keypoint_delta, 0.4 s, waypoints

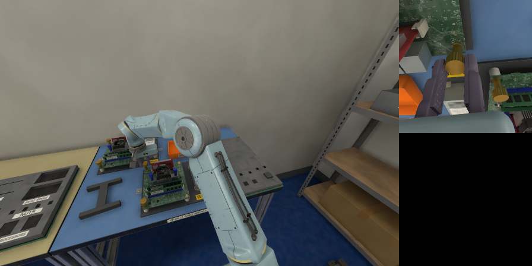R -266 479 494, 0 100 0, -93 0 -37, 21. Camera 527, 0 53 85, 100 0 0

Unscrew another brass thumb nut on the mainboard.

R507500494473500516528500481
